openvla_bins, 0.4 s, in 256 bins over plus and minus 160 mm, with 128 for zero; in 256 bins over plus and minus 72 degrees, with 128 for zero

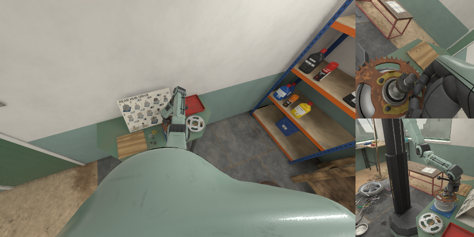R -66 12 999, 7 49 87, -85 49 -21, 0, tips 22 41 129, 25 68 131, 8 53 84, -14 48 74. Base. Head -14 58. Camera 993, 0 -53 -84

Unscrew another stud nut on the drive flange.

127 129 127 128 101 86 0 128 128 128 128 128 128 128 128 125 128 129 125 128 128 128 128 128
